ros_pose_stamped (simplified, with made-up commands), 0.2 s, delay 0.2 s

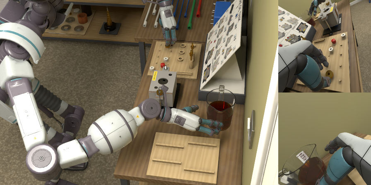R 878 -229 942, 58 65 -49, 75 -67 0, 116, tips 22 -11 153, 30 126 155, 6 126 154. L 633 315 909, -1 0 -100, -50 86 1, 32, tips 22 -32 153, 34 -85 155, 9 -84 154. Base. Camera 934 -1412 2238, -19 69 -70, 98 20 -7
right_pose: {position: {x: 0.8782, y: -0.2287, z: 0.9423}, orientation: {x: -0.789, y: -0.354, z: -0.459, w: 0.204}}
right_gripper: {position: 0.1164}
right_thumb: {thumb_x: 0.0215, thumb_y: -0.0106, thumb_z: 0.1528}
right_index: {index_x: 0.0298, index_y: 0.1261, index_z: 0.1548}
right_middle: {middle_x: 0.0058, middle_y: 0.1263, middle_z: 0.1542}
left_pose: {position: {x: 0.6329, y: 0.3150, z: 0.9095}, orientation: {x: 0.260, y: -0.966, z: -0.002, w: 0.003}}
left_gripper: {position: 0.0320}
left_thumb: {thumb_x: 0.0215, thumb_y: -0.0319, thumb_z: 0.1528}
left_index: {index_x: 0.0337, index_y: -0.0845, index_z: 0.1545}
left_middle: {middle_x: 0.0090, middle_y: -0.0841, middle_z: 0.1541}
base: {forward: 0.0000, left: 0.0000, turn_left: 0.000}

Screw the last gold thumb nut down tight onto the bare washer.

right_pose: {position: {x: 0.8781, y: -0.2286, z: 0.9423}, orientation: {x: -0.789, y: -0.354, z: -0.459, w: 0.204}}
right_gripper: {position: 0.1166}
right_thumb: {thumb_x: 0.0214, thumb_y: -0.0104, thumb_z: 0.1529}
right_index: {index_x: 0.0298, index_y: 0.1266, index_z: 0.1546}
right_middle: {middle_x: 0.0058, middle_y: 0.1267, middle_z: 0.1543}
left_pose: {position: {x: 0.6325, y: 0.3124, z: 0.8832}, orientation: {x: 0.260, y: -0.966, z: -0.002, w: 0.003}}
left_gripper: {position: 0.0316}
left_thumb: {thumb_x: 0.0220, thumb_y: -0.0324, thumb_z: 0.1528}
left_index: {index_x: 0.0340, index_y: -0.0838, index_z: 0.1545}
left_middle: {middle_x: 0.0090, middle_y: -0.0845, middle_z: 0.1542}
base: {forward: 0.0000, left: 0.0001, turn_left: 0.000}
